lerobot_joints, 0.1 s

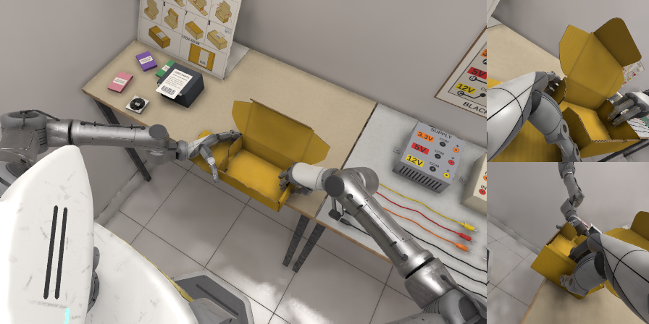R joints 47 53 -64 109 101 -42 -48, 531 -88 842, -1 24 -97, -6 97 24, 5, tips 17 41 132, 25 63 135, 7 62 134, -11 47 60. L joints 22 57 -55 111 140 4 -9, 525 111 836, 3 -96 -29, -100 -3 0, 104, tips 6 30 123, 25 -134 120, 7 -131 123, -11 -129 121. Torso joints 755. Base. Camera 122 -209 1751, 40 28 -88, 55 -84 -2
{"right_j1.pos": 47.3, "right_j2.pos": 53.0, "right_j3.pos": -64.4, "right_j4.pos": 109.2, "right_j5.pos": 100.7, "right_j6.pos": -41.8, "right_j7.pos": -48.4, "right_grip.pos": 5, "right_thumb_x.pos": 17.2, "right_thumb_y.pos": 41.3, "right_thumb_z.pos": 132.3, "right_index_x.pos": 25.4, "right_index_y.pos": 62.6, "right_index_z.pos": 134.7, "right_middle_x.pos": 6.7, "right_middle_y.pos": 61.8, "right_middle_z.pos": 134.1, "right_ring_x.pos": -11.0, "right_ring_y.pos": 46.6, "right_ring_z.pos": 60.0, "left_j1.pos": 21.8, "left_j2.pos": 56.6, "left_j3.pos": -54.8, "left_j4.pos": 111.3, "left_j5.pos": 139.9, "left_j6.pos": 3.9, "left_j7.pos": -9.2, "left_grip.pos": 100, "left_thumb_x.pos": 6.4, "left_thumb_y.pos": 30.5, "left_thumb_z.pos": 122.8, "left_index_x.pos": 24.8, "left_index_y.pos": -133.7, "left_index_z.pos": 119.7, "left_middle_x.pos": 6.6, "left_middle_y.pos": -130.6, "left_middle_z.pos": 122.7, "left_ring_x.pos": -11.3, "left_ring_y.pos": -128.9, "left_ring_z.pos": 121.3, "t1.pos": 755.2, "forward.pos": 0.0, "left.pos": 0.0, "turn_left.pos": 0.0}

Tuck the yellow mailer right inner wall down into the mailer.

{"right_j1.pos": 46.6, "right_j2.pos": 51.9, "right_j3.pos": -64.7, "right_j4.pos": 107.6, "right_j5.pos": 100.7, "right_j6.pos": -41.7, "right_j7.pos": -49.7, "right_grip.pos": 0, "right_thumb_x.pos": 11.2, "right_thumb_y.pos": 48.0, "right_thumb_z.pos": 130.3, "right_index_x.pos": 24.7, "right_index_y.pos": 58.7, "right_index_z.pos": 133.5, "right_middle_x.pos": 6.5, "right_middle_y.pos": 57.3, "right_middle_z.pos": 132.1, "right_ring_x.pos": -11.0, "right_ring_y.pos": 45.8, "right_ring_z.pos": 60.6, "left_j1.pos": 22.0, "left_j2.pos": 56.4, "left_j3.pos": -55.0, "left_j4.pos": 111.1, "left_j5.pos": 139.9, "left_j6.pos": 4.2, "left_j7.pos": -9.3, "left_grip.pos": 100, "left_thumb_x.pos": 6.4, "left_thumb_y.pos": 28.2, "left_thumb_z.pos": 124.0, "left_index_x.pos": 25.6, "left_index_y.pos": -131.9, "left_index_z.pos": 120.0, "left_middle_x.pos": 6.6, "left_middle_y.pos": -129.7, "left_middle_z.pos": 123.0, "left_ring_x.pos": -11.4, "left_ring_y.pos": -129.5, "left_ring_z.pos": 120.8, "t1.pos": 754.8, "forward.pos": 0.0, "left.pos": -0.1, "turn_left.pos": 0.0}
